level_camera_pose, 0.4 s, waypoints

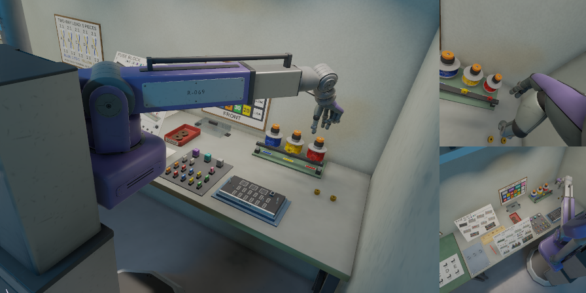R 406 413 929, 0 100 0, 75 0 66, 60, tips 15 10 122, 24 85 123, 6 85 123, -9 31 78, -18 32 70. Base. Camera 656, 5 49 87, 100 -10 0
R602603482500600500575500566060t500500500i500500500m500500500r500500500l500500500 B500500500

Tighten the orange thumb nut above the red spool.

done
